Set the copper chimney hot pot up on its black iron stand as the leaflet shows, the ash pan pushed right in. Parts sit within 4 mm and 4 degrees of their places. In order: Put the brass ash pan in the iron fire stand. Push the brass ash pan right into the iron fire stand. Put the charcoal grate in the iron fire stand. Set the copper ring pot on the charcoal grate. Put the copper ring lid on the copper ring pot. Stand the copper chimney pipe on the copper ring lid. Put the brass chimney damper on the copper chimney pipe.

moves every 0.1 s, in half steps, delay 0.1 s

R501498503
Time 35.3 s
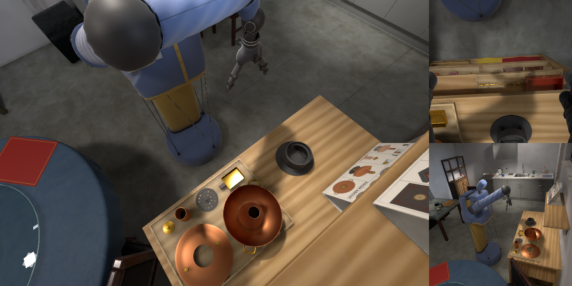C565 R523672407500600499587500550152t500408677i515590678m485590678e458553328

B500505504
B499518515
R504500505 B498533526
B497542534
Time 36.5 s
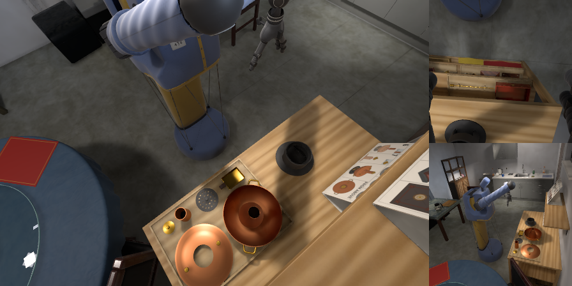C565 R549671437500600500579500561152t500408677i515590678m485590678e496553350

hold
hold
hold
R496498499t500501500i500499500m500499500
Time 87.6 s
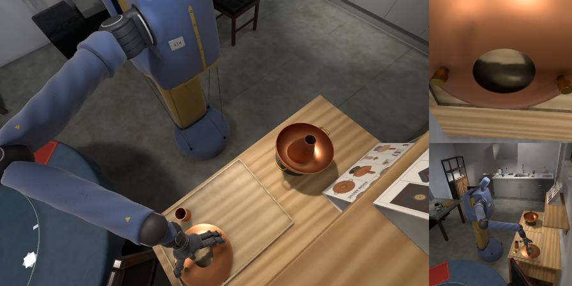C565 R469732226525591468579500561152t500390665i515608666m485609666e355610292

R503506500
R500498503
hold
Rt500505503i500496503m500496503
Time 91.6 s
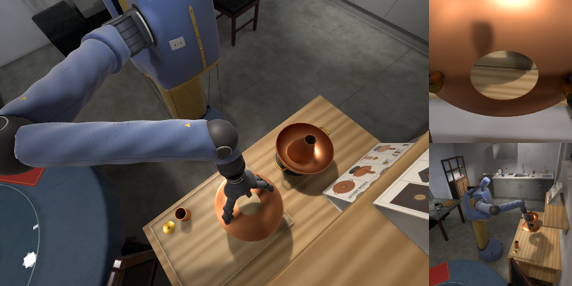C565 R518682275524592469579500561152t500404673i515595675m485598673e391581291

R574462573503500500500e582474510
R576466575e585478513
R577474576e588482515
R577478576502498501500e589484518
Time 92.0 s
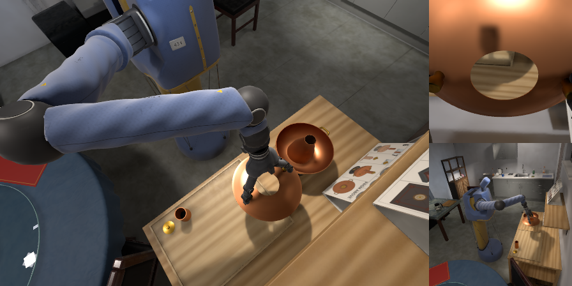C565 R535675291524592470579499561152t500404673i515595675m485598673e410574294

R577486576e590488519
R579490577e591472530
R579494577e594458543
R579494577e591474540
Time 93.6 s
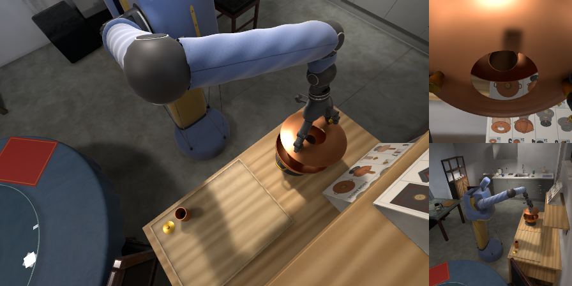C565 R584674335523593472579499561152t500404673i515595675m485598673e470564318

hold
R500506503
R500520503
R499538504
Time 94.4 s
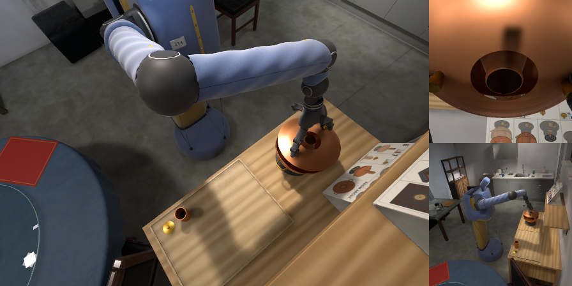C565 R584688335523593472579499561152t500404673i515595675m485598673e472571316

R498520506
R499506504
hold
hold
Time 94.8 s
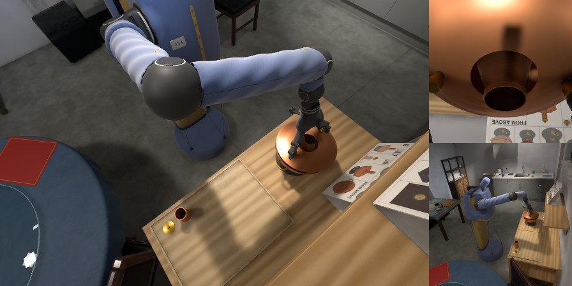C565 R584693335523593472579499561152t500404673i515595675m485598673e474574316

hold
R501504506
R501512506
R500514503500498500500
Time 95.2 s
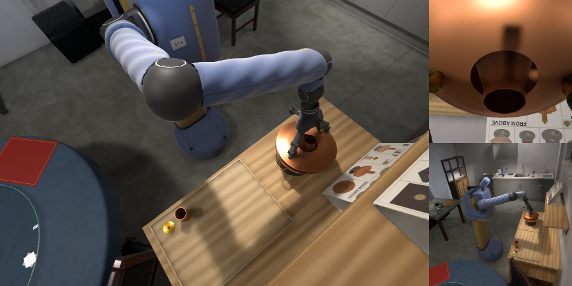C565 R584695335523593472579499561152t500404673i515595675m485598673e474576315

R500514503
R499512504
R499510504
hold
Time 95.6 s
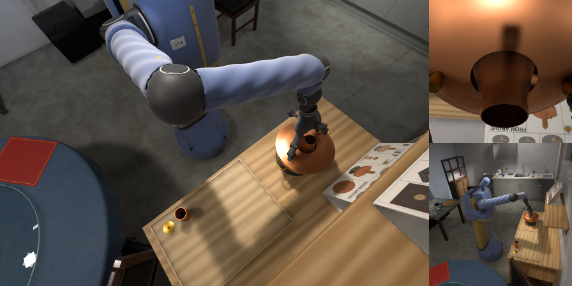C565 R584698335524593472579499562152t500404673i515595675m485598673e475578315

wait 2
R500500503t500514506i500492503m500485506
Rt500505502i500497501m500495502
Rt500499500i500501500m500501500
Rt500498499i500502499m500502499
Rt500497498i500503498m500503498
Rt500497497i500504497m500503497
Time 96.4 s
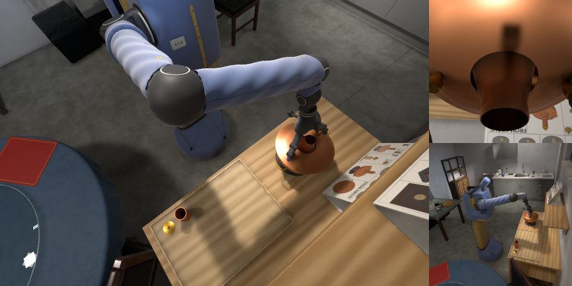C565 R584699336524593472579499562152t500401672i515598674m485601672e475578315

hold
Ri500503498m500502498
R499496502i500502498
R499482502t500498500i500502499m500499501
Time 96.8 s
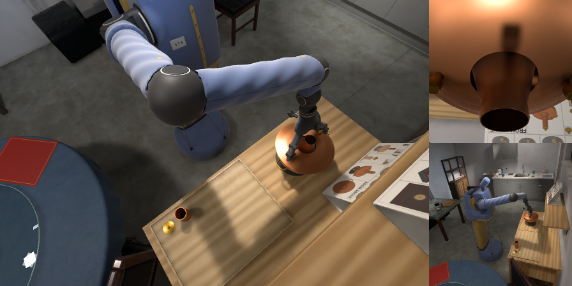C565 R584699335524593472579499562152t500399670i515601672m485603670e475578315

R494466501i500497503m500498502
R482446493502500501500t500507506i500490507m500490507e474468497
R469430488503498503500t500511507i500488507m500490507
R452424479t500513506i500485505m500489507
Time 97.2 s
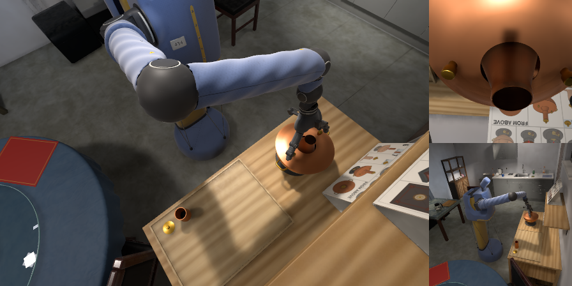C565 R581690334523593473579498562152t500400672i515597675m485599673e471574314

R442432473503496503500t500512503i500486502m500488504
R447450473i500488501m500487502
R458466479500498503500t500503500i500489500m500488500e456482487
R469476488t500501500i500489500m500490500e468486492
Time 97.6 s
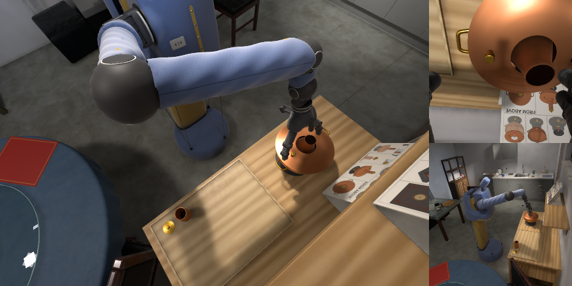C565 R569677328523594475577498564145t500414677i515580679m485583679e456566309

R474480491500500503500t500506500i500489500m500490500e469492490
R460480483502498504500t500510500i500490500m500489500e456494485
R443476472503496503500t500511500i500489500m500489500e436496477
R422478463503496503500t500510500i500489500m500489500e416498470
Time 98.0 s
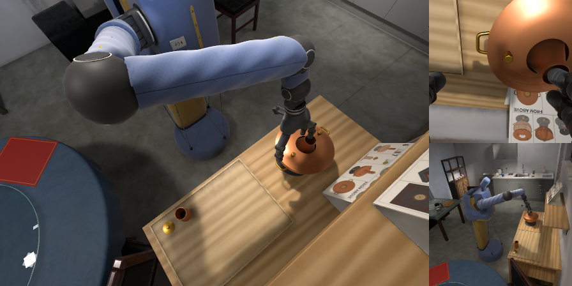C565 R559673323522595476576499565122t500423677i515566679m485569678e443562306

R412486457505496504500t500509500i500489500m500489500e406502470
R407498456503496505500t500508500i500489500m500489500e406510470
R407508456503496505500t500508500i500489500m500489500e407520471
R410518455505496507500t500509500i500489500m500489500e406524473
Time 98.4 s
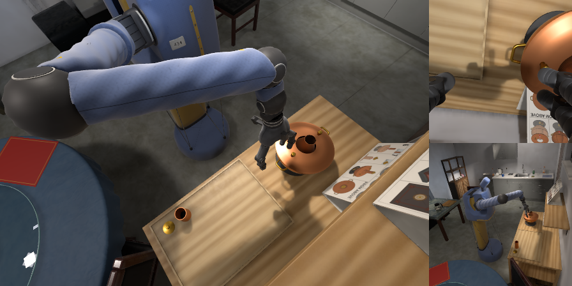C565 R538672313520596480573499568099t500433677i515553678m485556678e422563300

R410524455505494507500t500510500i500495500m500489500e408528477
R412528456503494505500t500510500i500495500m500490500e411530479
R412532456503496505500t500510500i500496500m500495500e414534482
R410536458503496505500t500510500m500497500e415536485
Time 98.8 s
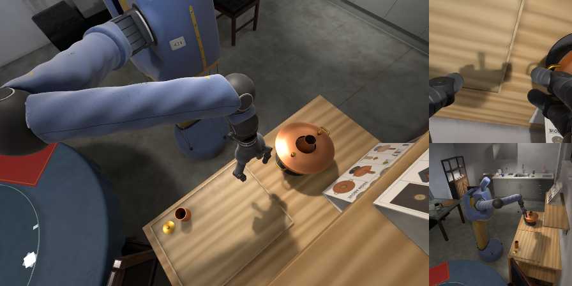C565 R518679303518597484570499571078t500445677i515546679m485545678e401569295

R412538459503496505500t500510500e416536489
R415536459503494505500t500504499i500495499m500494499e418536493
R412536456503494505500t500502500i500500499m500499500e416538496
R413536458503496505500t500505499i500497499m500496499e419538498
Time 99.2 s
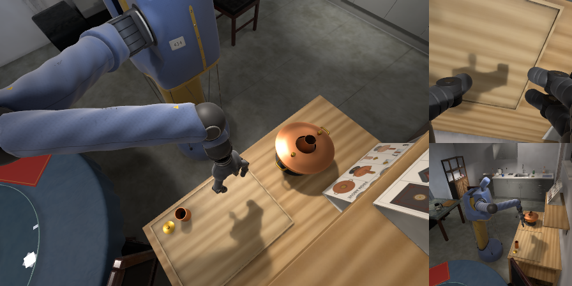C565 R498688293515598488567499574066t500452677i515541678m485542678e382577294

R410538458503496505500t500503500i500502500m500502500e422538501
R413536458501496506500t500502500e422538504
R413536458501496506500e425538506
R412536459503496505500e426538509
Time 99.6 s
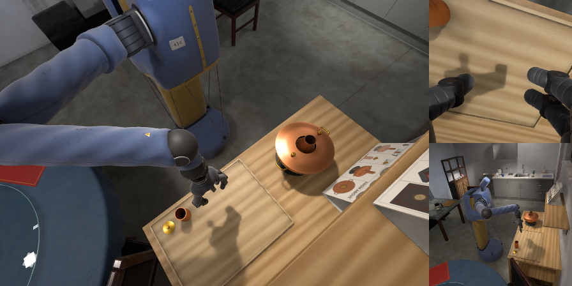C565 R480696284512599490565500576065t500455677i515543678m485543678e368583294

R410536458502496504500e425536513
R412536456502496504500e429538514
R415534459502498504500e436536515
R424532464500498503500e443532516
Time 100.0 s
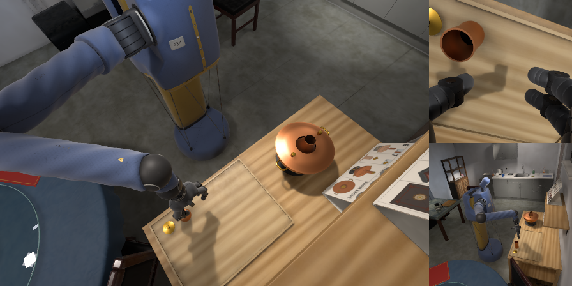C565 R458706273510599493562499578065t500455677i515543678m485543678e348592298

R433528469499498504500
R451518478
R470510489
R487502497
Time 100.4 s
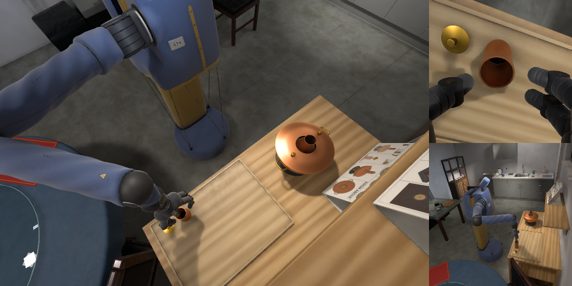C565 R447711268509599494562500579065t500455677i515543678m485543678e341596300

R497498500
R500496503500500500500
hold
R500498503
R500508503
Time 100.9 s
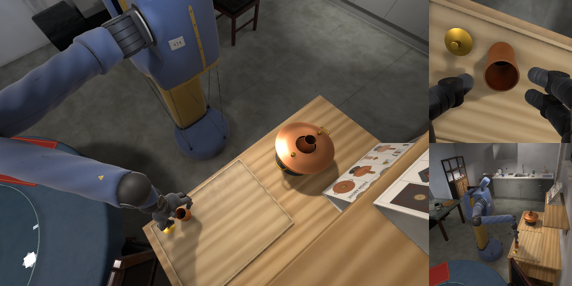C565 R446711267508599494562500579065t500455677i515543678m485543678e339597301

R502520504
R502528504
R500532503
R500528503e505508497
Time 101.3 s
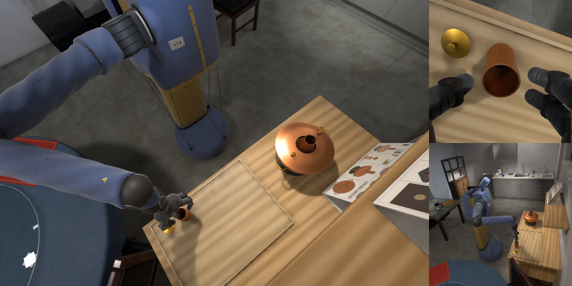C565 R446716267508599494562500579065t500455677i515543678m485543678e340599300

R500520503
R502508504
R500500503
hold
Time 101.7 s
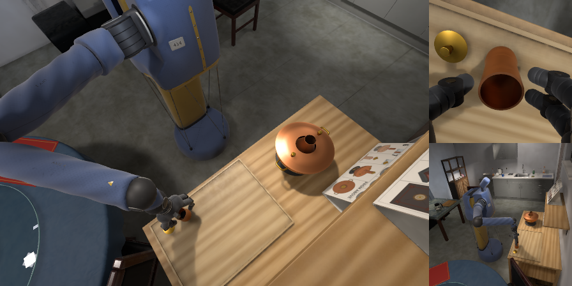C565 R446721267508599494562500579065t500455677i515543678m485543678e341600299

Rt500504500i500496500m500496500
Rt500512500i500488500m500488500
Rt500512500
Rt500512500i500488500m500488500
Rt500502499i500499500m500499500
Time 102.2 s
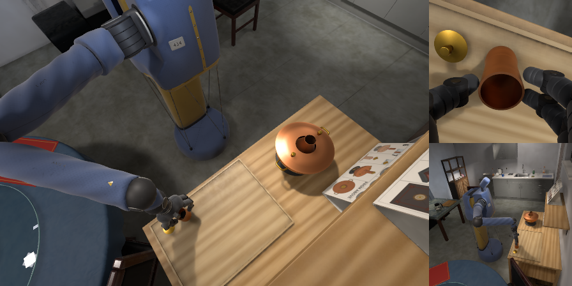C565 R446721267508599494562500579046t500465677i515534678m485534678e341600299

Rt500506498i500497499m500497499
Rt500511496i500493498m500494498
Rt500514496i500490497m500491497
Rt500514496i500489497m500490497
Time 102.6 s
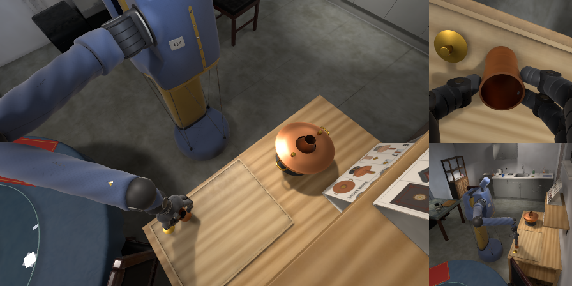C565 R446721267508599494562500579043t500467676i515533678m485532678e341600299

R500490503m500490498
R500482503
R500472503
R502466504
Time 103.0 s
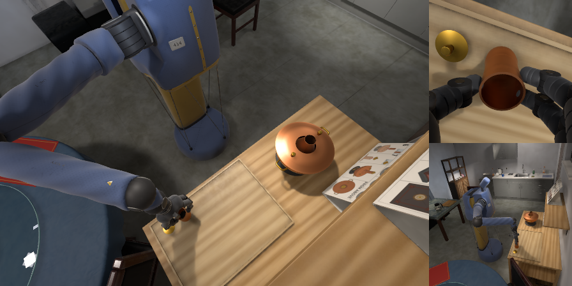C565 R446720267508599494562500579043t500467676i515533678m485532678e341600300

R502466504
R500474503
R500484503
hold
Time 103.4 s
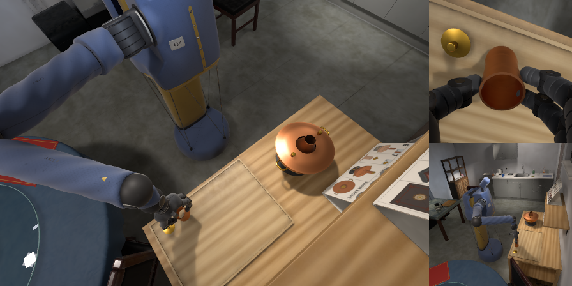C565 R446714267509599494562500579043t500467676i515533678m485532678e340598301

hold
R512490507
R526480516
R545466527e537474489
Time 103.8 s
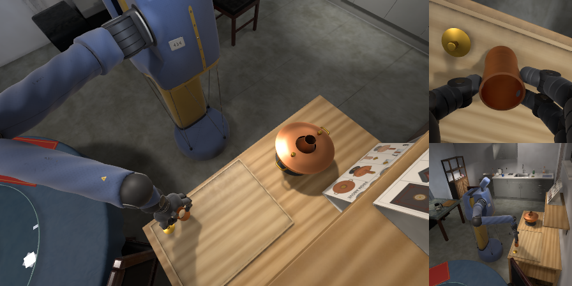C565 R448712268509599494562500579043t500467676i515533678m485532678e342597300

R562456535
R575448541
R581446543
R583444544e575458487
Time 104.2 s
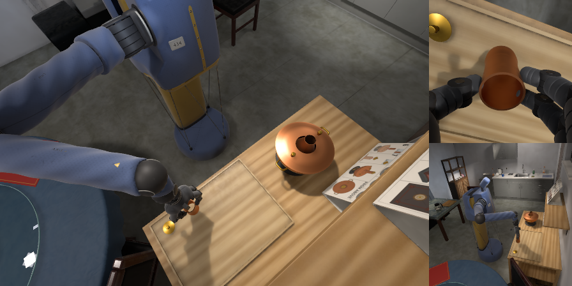C565 R462703275508599493562500579043t500467676i515533678m485532678e355589296

R584444545
R584444545
R584444545
R583442544e577462498
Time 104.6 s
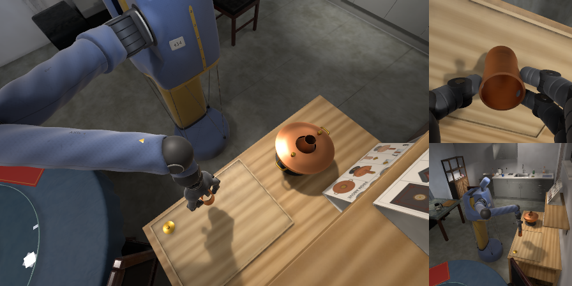C565 R481692284508599493562500579043t500467676i515533678m485532678e372580294

R584442545e578458502
R583444547e577462503
R584444545e581448512
R583444544e580436522
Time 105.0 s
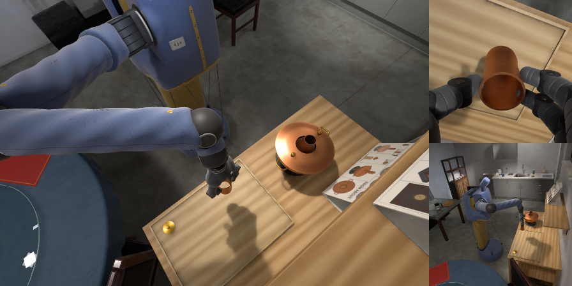C565 R500680294508599493562500579043t500467676i515533678m485532678e391568296

R584442545e579446523
R584442545e577462519
R583444544e576470518
R583448544e576474521
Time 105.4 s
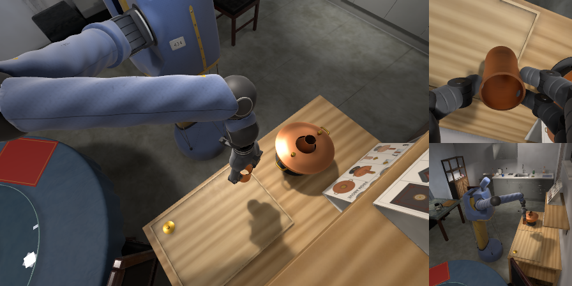C565 R516669302508599493562500579043t500467676i515533678m485532678e405559300

R586450547e579478523
R589456549500498500500e585462535
R590464550e589452546
R592472552e588470541
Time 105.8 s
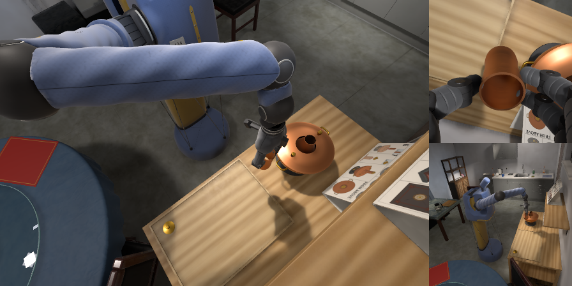C565 R536659311508599493562500579043t500467676i515533678m485532678e423551307

R595482551501500498500e587492532
R596492550e591504530
R593502550e593510529
R593510550e591516530
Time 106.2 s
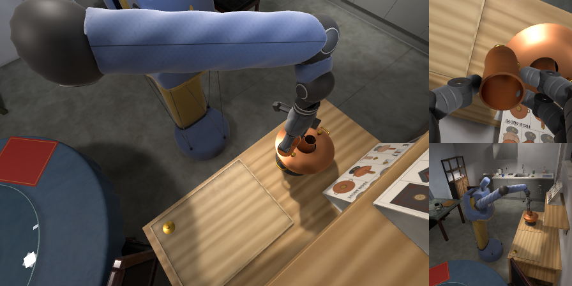C565 R557655322507600494561500579043t500467676i515533678m485532678e444546316

R592516552e591524530
R583522547e583526528
R568522537e569524526
R548516526
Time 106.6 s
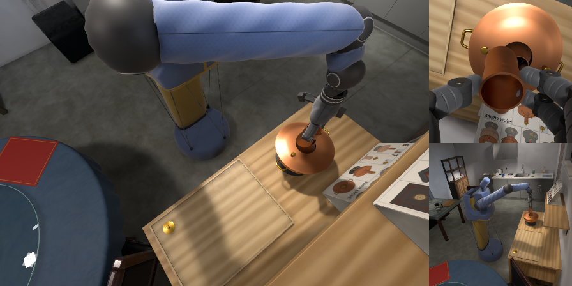C565 R577660332507600494561500579043t500467676i515533678m485532678e464550324

R529510518
R512504510
hold
hold
